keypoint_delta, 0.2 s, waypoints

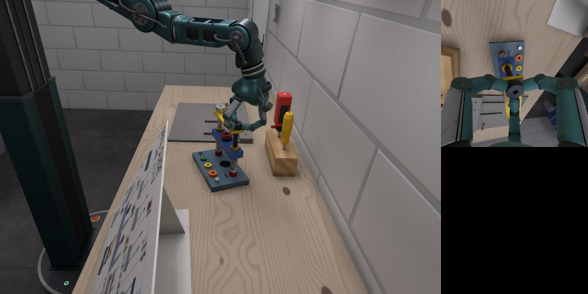R 55 364 737, -29 95 6, -94 -30 17, 27, tips 0 -22 135, 19 11 136, -19 11 136. Base. Camera 547, 2 51 86, 100 -4 0

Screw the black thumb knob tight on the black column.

R500499502504502497495499494t500499500i501501500m499501500 B500500500
